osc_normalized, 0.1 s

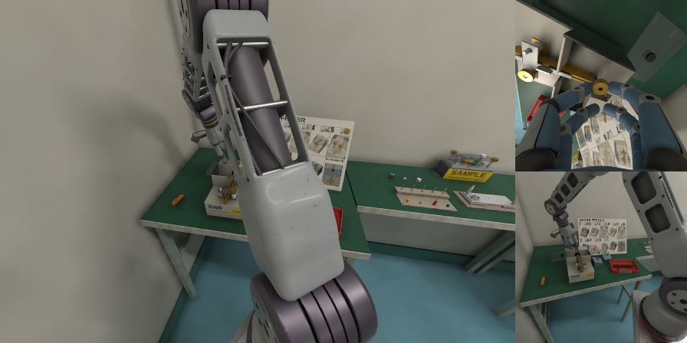R 785 -313 966, -15 -24 -96, 85 -53 0, 19, tips 18 -18 146, 18 17 146, -18 10 144, -18 -10 144. Base. Head -50 37. Camera 270 123 1388, 51 -62 -60, -77 -64 0

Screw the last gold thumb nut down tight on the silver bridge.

[-0.028, 0.058, 0.003, 0.000, 0.000, 0.300, 0.93, 0.000, 0.006, 0.000, 0.000, -0.013, -0.003, 0.000, -0.010, -0.003, 0.000, 0.010, -0.003, 0.000, 0.000, 0.000, 0.000, 0.000]
